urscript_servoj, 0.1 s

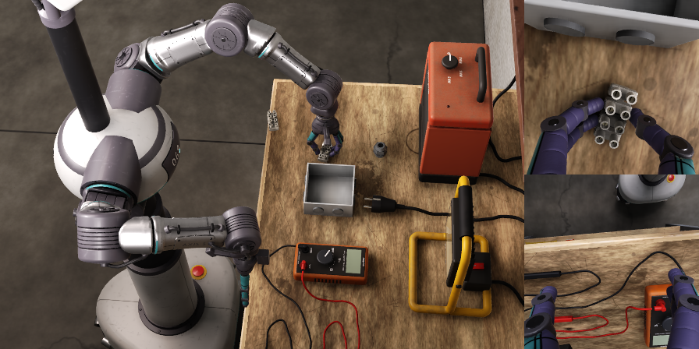R joints 166 36 12 102 -39 -74 -73, 305 -274 122, 0 0 -100, 0 100 0, 83, tips 0 -50 96, 8 49 97, -8 49 97. L joints 127 4 21 72 -12 -54 19, 423 94 12, 4 -17 -98, -100 -5 -3, 21, tips 0 19 97, 8 -12 97, -8 -15 97. Torso joints 268. Camera 483 -949 1492, -11 55 -83, 99 11 -6
servoj([2.9017, 0.6332, 0.2030, 1.7747, -0.6874, -1.2948, -1.2772]) # right
rq_move(0) # right
set_thumb([0.000, -0.050, 0.096]) # right
set_index([0.008, 0.049, 0.097]) # right
set_middle([-0.008, 0.049, 0.097]) # right
servoj([2.2143, 0.0638, 0.3657, 1.2588, -0.2024, -0.9393, 0.3325]) # left
rq_move(192) # left
set_thumb([0.000, 0.019, 0.097]) # left
set_index([0.008, -0.012, 0.097]) # left
set_middle([-0.008, -0.015, 0.097]) # left
set_torso([0.268])

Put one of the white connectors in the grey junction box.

servoj([2.8978, 0.6314, 0.2052, 1.7703, -0.6860, -1.2959, -1.2782]) # right
servoj([2.2042, 0.0627, 0.3645, 1.2581, -0.2035, -0.9308, 0.3316]) # left
rq_move(243) # left
set_thumb([0.000, 0.000, 0.089]) # left
set_index([0.008, 0.001, 0.092]) # left
set_middle([-0.008, -0.005, 0.093]) # left
